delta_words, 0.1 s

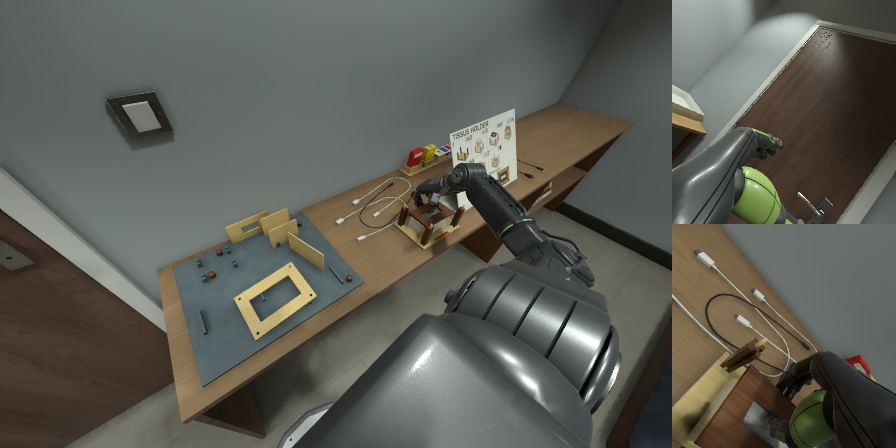R 312 555 628, 18 98 9, -56 2 83, 25, tips 16 27 124, 24 67 126, 6 67 125, -10 43 56, -22 41 51. L -486 244 -182, -24 0 97, 92 33 23, 96, tips 15 12 123, 21 -106 124, 4 -106 125, -13 -107 122, -28 -104 102. Base. Head -40 45. Camera 632, 0 71 70, 100 0 0

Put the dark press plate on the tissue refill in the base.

R down 1 open 4t500497500i500503500m500503500r500499500l500500500 L right 0 tipaway 0 B500500500 E500500
